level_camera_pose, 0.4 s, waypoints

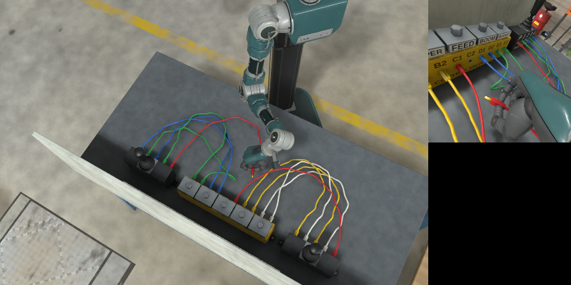R 15 1669 556, -2 96 -26, -100 0 8, 1, tips 18 35 106, 19 57 108, 7 45 62, -10 42 56, -22 41 51. Base. Camera 1760, -8 92 38, 100 9 0
R504917389498596474400500508001t500500500i500500500m500500500r500500500l500500500 B500500500

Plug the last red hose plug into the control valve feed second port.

R487923382489596475407499537000t500515491i503484488m500500501l500501499
